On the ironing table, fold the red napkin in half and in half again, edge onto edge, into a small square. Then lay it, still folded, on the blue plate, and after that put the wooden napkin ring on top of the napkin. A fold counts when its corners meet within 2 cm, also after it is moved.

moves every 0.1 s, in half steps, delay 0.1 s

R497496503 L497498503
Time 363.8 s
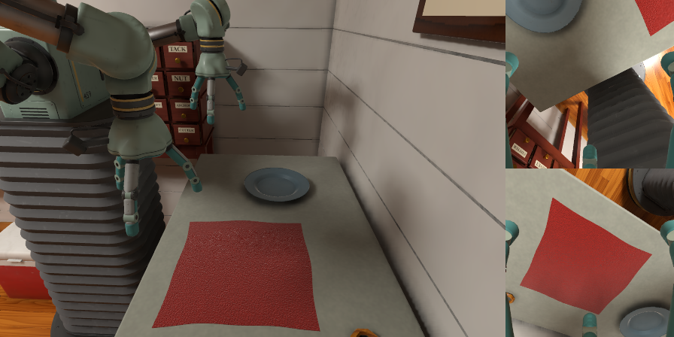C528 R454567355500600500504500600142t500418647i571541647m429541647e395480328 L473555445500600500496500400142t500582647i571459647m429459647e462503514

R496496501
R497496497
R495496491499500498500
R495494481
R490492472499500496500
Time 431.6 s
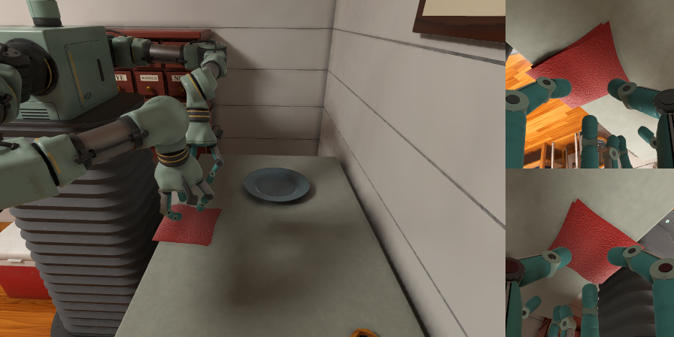C528 R460594386501596528400500504043t500471646i525514647m475515646e408542323 L462594419499595469600500496042t500529646i525485647m474485646e464528506

R498496501
hold
hold
hold
hold
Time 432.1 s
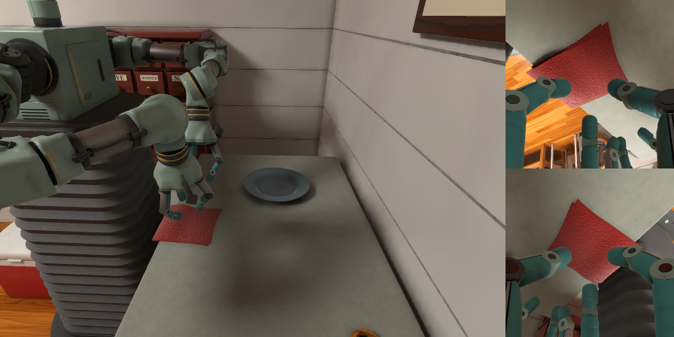C528 R460593385501596528400500504043t500471646i525514647m475515646e407541323 L462593419499595469600500496042t500529646i525485647m474485646e464527507

hold
L496496501
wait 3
Lt500514500i491505500m509505500
Lt500525502i493504502m507504502
L499498502t500525501i493504501m507504501
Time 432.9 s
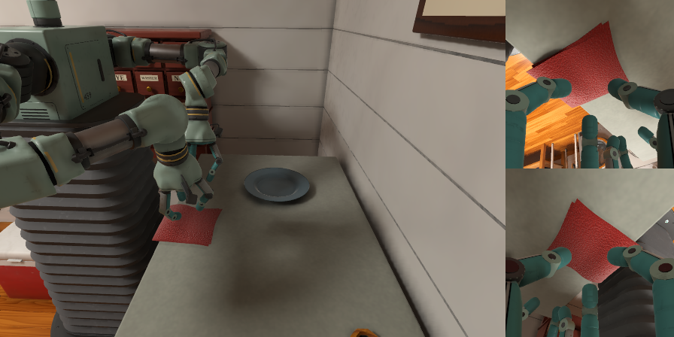C528 R460593385501596528400500504043t500471646i525514647m475515646e407541323 L462593419499595469600500496042t500532647i524486647m476486646e464527507

Lt500525499i492505500m508505500
Lt500525496i491506499m509505499
Lt500525494
Lt500524492
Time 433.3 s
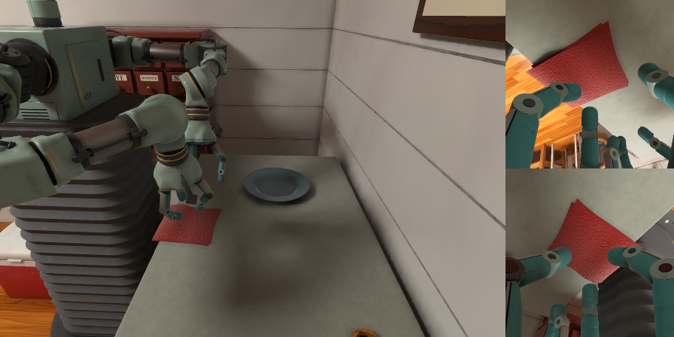C528 R460593385501596528400500504043t500471646i525514647m475515646e407541323 L462593419499595469600500496049t500565647i514492648m486492647e464527507

Lt500518493
Lt500513495
Lt500508497
Lt500507498
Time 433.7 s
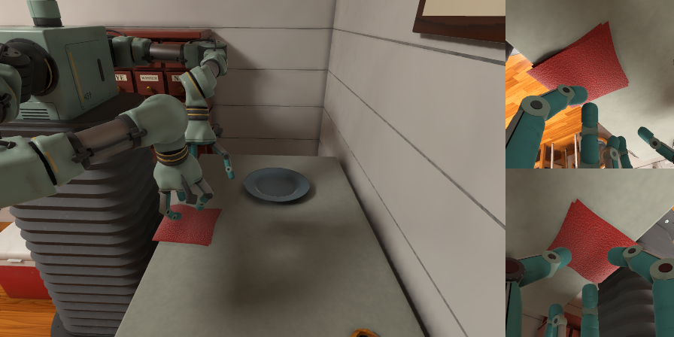C528 R460593385501596528400500504043t500471646i525514647m475515646e407541323 L462593419499595469600500496060t500591638i510494647m490494647e464527507

Lt500506498
Lt500506498
Lt500507497
Rt500479501i493496502m507496502 Lt500507496
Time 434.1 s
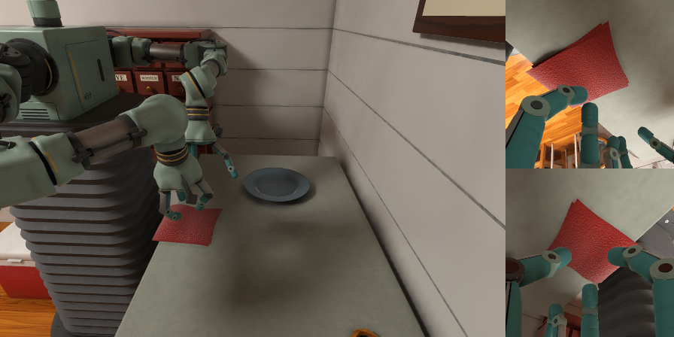C528 R460593385501596528400500504043t500471646i525514647m475515646e407541323 L462593419499595469600500496066t500599636i510494647m490494647e464527507

Rt500475502 Lt500508495
Rt500475501i492496501m507496502 Lt500508495
Rt500475497i489494498m509494499 Lt500507495
Rt500475495i491495498m510494498 Lt500508493
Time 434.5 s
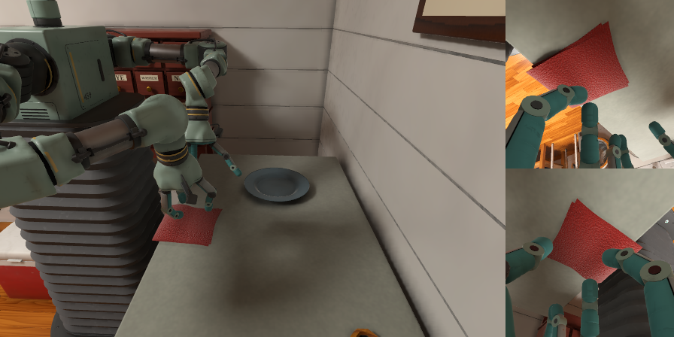C528 R460593385501596528400500504049t500447648i519511649m480512648e407541323 L462593419499595469600500496072t500609630i510494647m490494647e464527507

Rt500475493
Rt500479493
Rt500485495
Rt500489496
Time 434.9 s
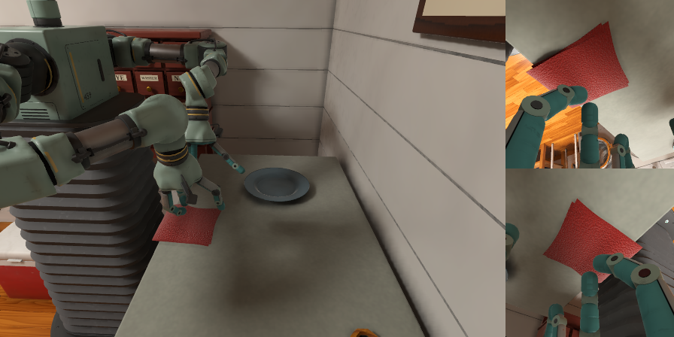C528 R460593385501596528400500504055t500417641i510506647m489506646e407541323 L462593419499595469600500496077t500617623i510494647m490494647e464527507

Rt500492497
Rt500492497
Rt500493497
Rt500494497
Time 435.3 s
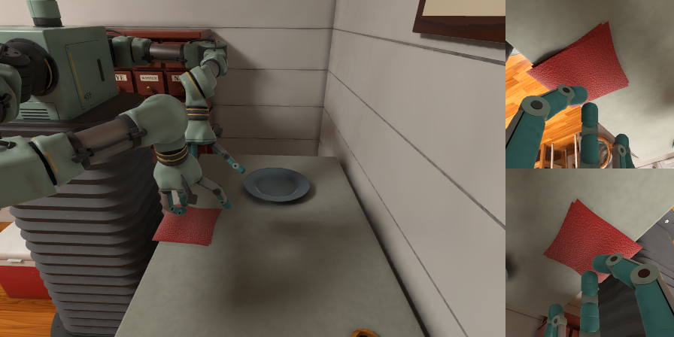C528 R460593385501596528400500504063t500405637i510506647m490506646e407541323 L462593419499595469600500496077t500617623i510494647m490494647e464527507

Rt500494497
R495498503t500494497 L494498502
R483506507501502498500t500494497 L482506501
R464518512501502496500t500494497 L463518500499500498500
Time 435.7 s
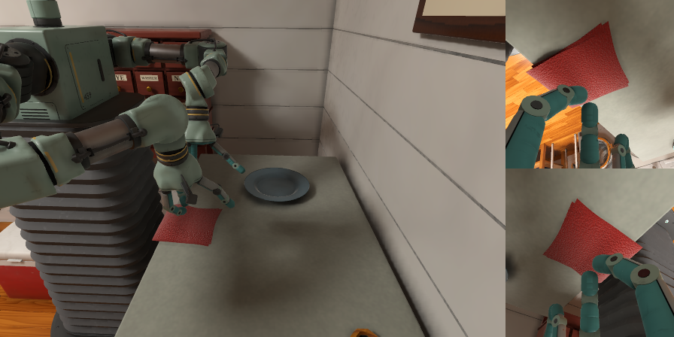C528 R460593385501596528400500504069t500397633i510506647m490506646e407541323 L462593419499595469600500496077t500617623i510494647m490494647e464527507

R441534518502502493500t500494496 L439532496500498494500
R422544525502500491500t500493494 L417544493502498491500
R406552529503502489500t500492492 L402552491501498489500
R399556531503502489500 L396558491501498489500
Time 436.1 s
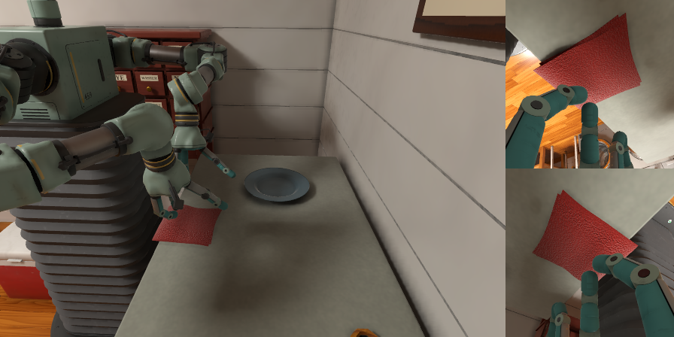C528 R453598388504596529400503505074t500389628i510506647m490506646e402543320 L454598418502595469600497497077t500617623i510494647m490494647e464530504

R401564533503502489500t500496496 L398566490499498490500
R409574531504502491500 L409574491500498492500
R434586524502500493500 L432586495500500494500
R459592515 L458592499
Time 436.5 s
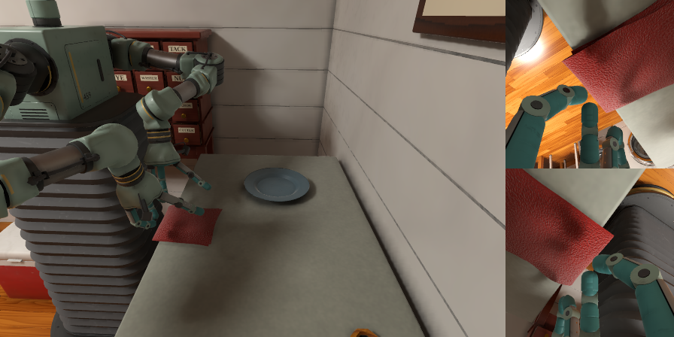C528 R437609392511595530401509506078t500383622i510506647m490506646e391546318 L438609416508595470600491498077t500617623i510495647m490494647e462538496

R481582507 L480582501
R493566504 L492566500
R497540503 L496540501
hold
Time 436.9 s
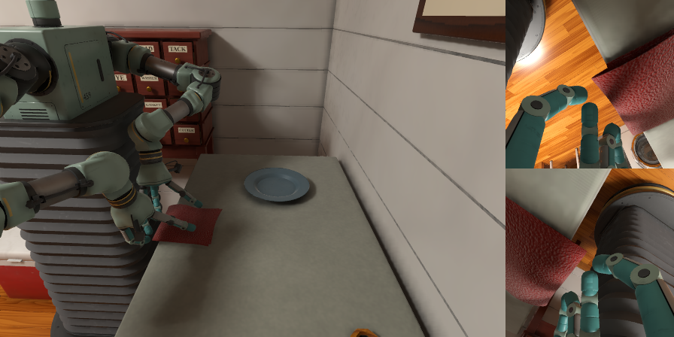C528 R432624394512594531401511506078t500382622i510506647m490506646e389552319 L433623415509595470599490498077t500617623i510495647m490494647e459549493

hold
L499498502
hold
hold
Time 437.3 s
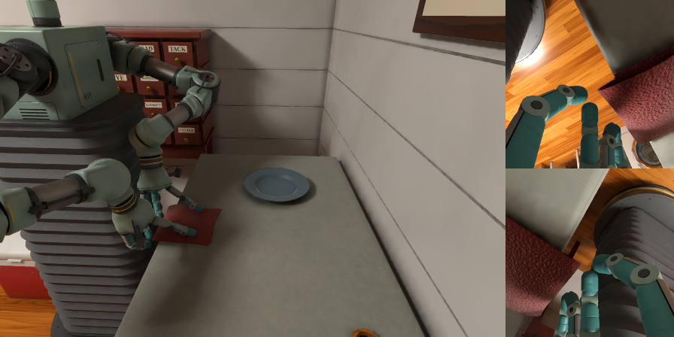C528 R432626394512594531401511506078t500382622i510506647m490506646e388553319 L432626415509595470599490497077t500617623i510495647m490494647e458551493

hold
hold
L501496502
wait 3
R511496501 L511498501
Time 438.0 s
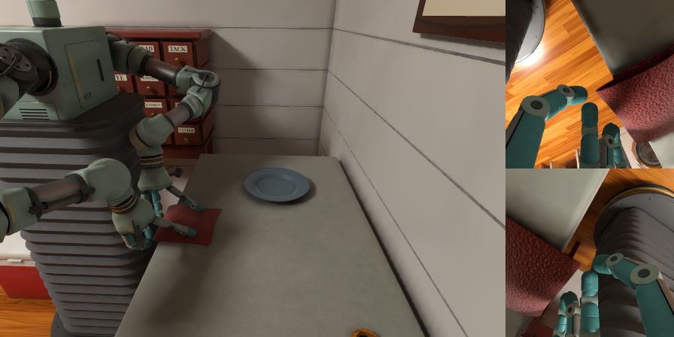C528 R432626394512594531401511506078t500382622i510506647m490506646e388553319 L433626415509595470599490497077t500617623i510495647m490494647e458551493

R523494500 L523496500
R531490500 L531492500
R531484500 L533486501
R527476501499502498500 L527478501499498496500
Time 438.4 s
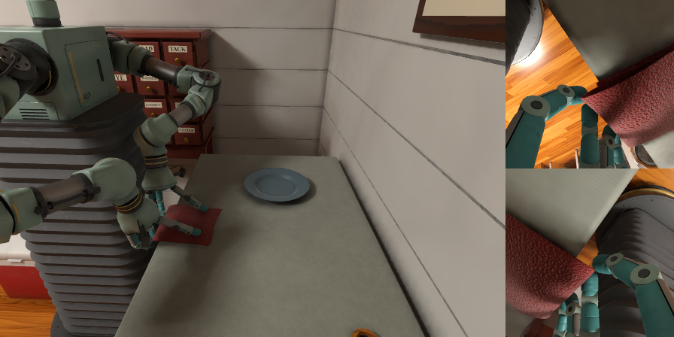C528 R436626394512594531401511506078t500382622i510506647m490506646e390554320 L437625415509595470599490497077t500617623i510495647m490494647e459550494

R521470501498502494500 L521472503498498494500
R515466502 L515466502500498494500e507468496
R513464501500500492500 L515464500500500492500e506466492
R515464500499502490500 L516464500499498490500e506466492
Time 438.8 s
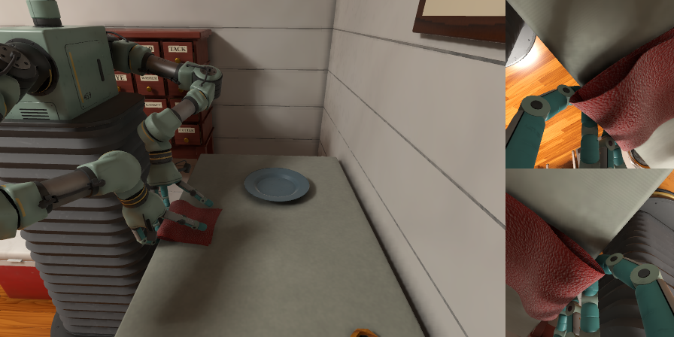C528 R440621394514594530401513506078t500382622i510506647m490506646e392553320 L441621415512595470599487498078t500617623i510494647m490494647e460547495

R518466499499502488500 L521466501499498488500i499501499
R525470502500502484500i499496498 L525470502498498486500i498505496m500503499
R527474501500502484500i499490497e504488499 L527474501500498484500i498510496m500501500
R523480502i497484495 L523482502i497517495
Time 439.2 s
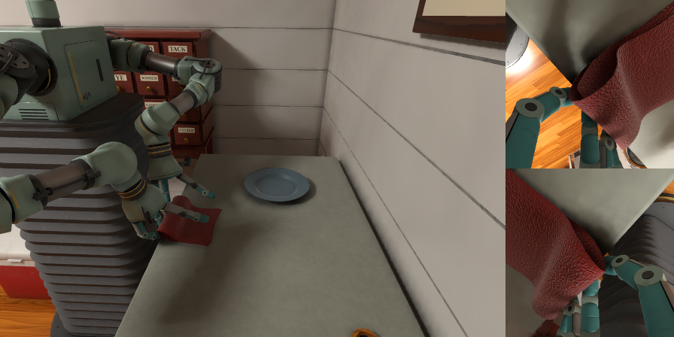C528 R443616393521593530402520508080t500382622i511509647m490506646e392551319 L443616415518594470598481499082t500617623i512487648m490494647e461541494

Ri499497499 Li498508498
Ri500503501 Li499499501
R496498501499500498500i501506502 L496496501499500498500i500495502
Li501495502
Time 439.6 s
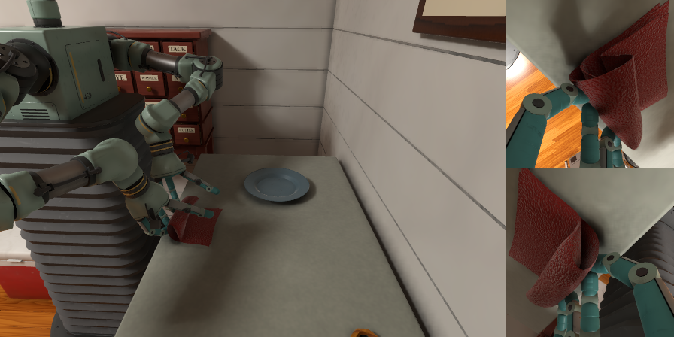C528 R445615393525592530403523508077t500382622i509503645m490506646e392549319 L447615415522593470597477500076t500617623i509498645m489494647e461539493

hold
hold
hold
Lt500481517
Lt500472521
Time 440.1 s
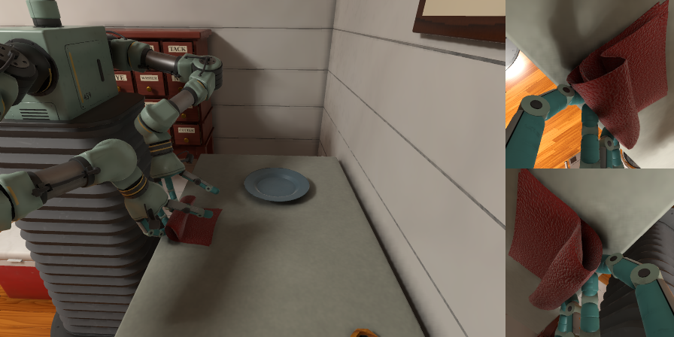C528 R445615393525592529403524508078t500382622i510505646m490506646e392549319 L446615415523593470597476500077t500617623i510495647m489494647e461539493

Lt500477517
Lt500474514
Lt500472511
R499496502 Lt500470509
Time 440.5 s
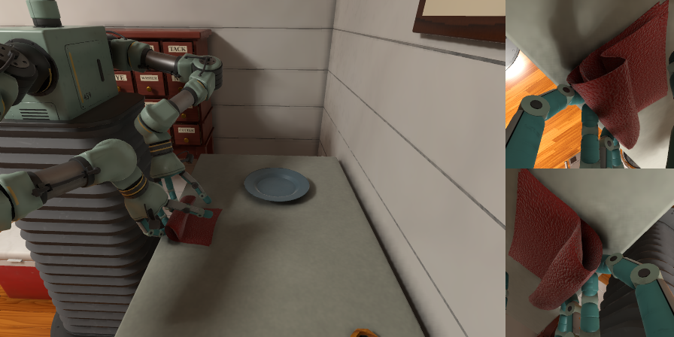C528 R445615393525592530403524508078t500382622i510505646m490506646e392549319 L446615415523593470597476500055t500584647i510495647m489494647e461539493

Lt500470506
Lt500469502
Lt500469499
Lt500475497
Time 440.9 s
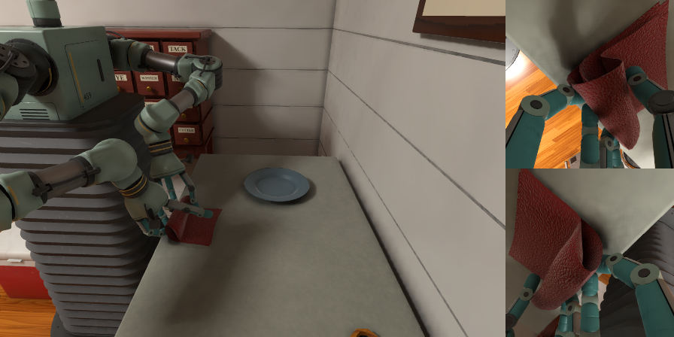C528 R445615393525592530403524508078t500382622i510505646m490506646e392549319 L446615415523593470597476500029t500544655i510495647m489494647e461539493

Lt500482495
Lt500486495
Lt500487494
hold
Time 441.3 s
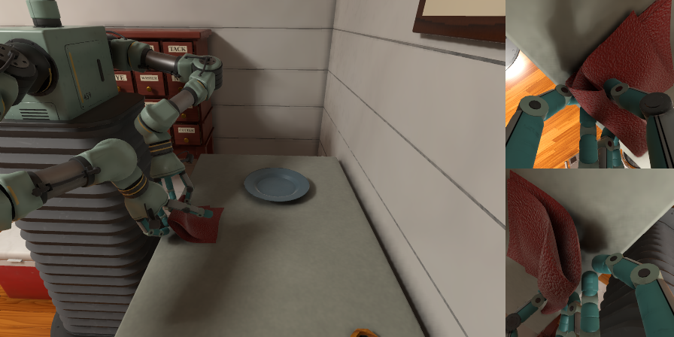C528 R445615393525592530403524508078t500382622i510505646m490506646e392549319 L446615415523593470597476500017t500524650i511493647m490492647e461539493

hold
hold
Rt500515514
Rt500527521
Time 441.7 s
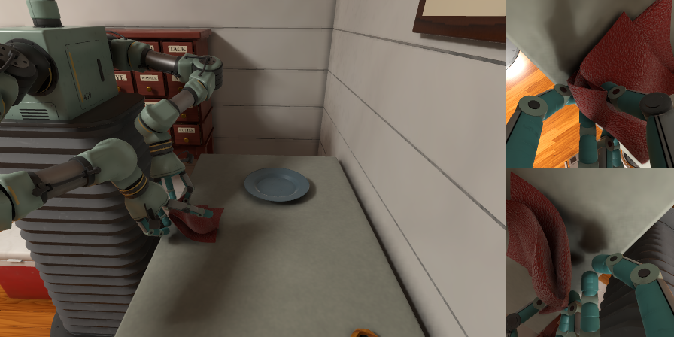C528 R445615393525592530403524508078t500383622i510505646m490506646e392549319 L446615415523593470597476500016t500520648i512492648m489491648e461539493

Rt500526519
Rt500527515
Rt500529511
Rt500530509
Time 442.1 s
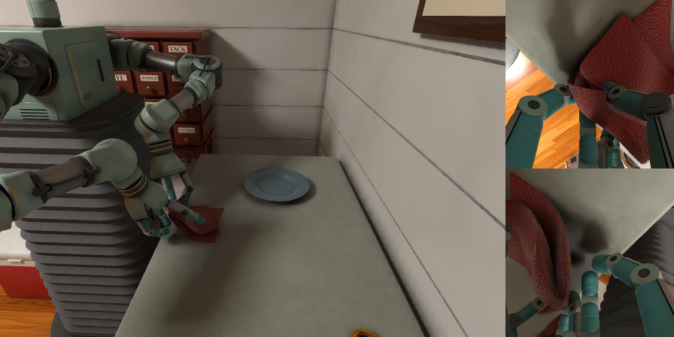C528 R445615393525592530403524508056t500416646i510505646m490506646e392549319 L446615415523593470597476500016t500520648i512492648m489491648e461539493

Rt500531505
Rt500531502
Rt500531499
Rt500530495
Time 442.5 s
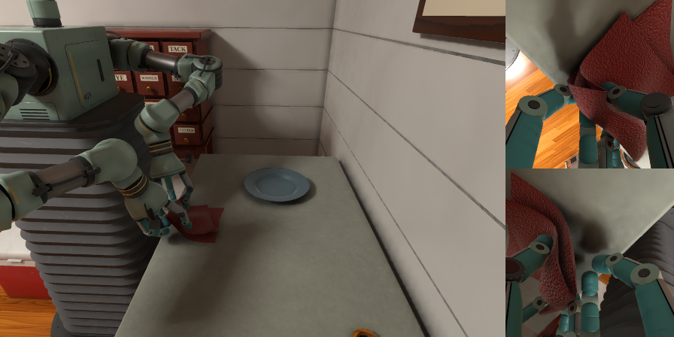C528 R445615393525592530403524508029t500456653i510505646m490506646e392549319 L446615415523593470597476500016t500520648i512492648m489491648e461539493

Rt500524494
hold
Rt500507497
hold
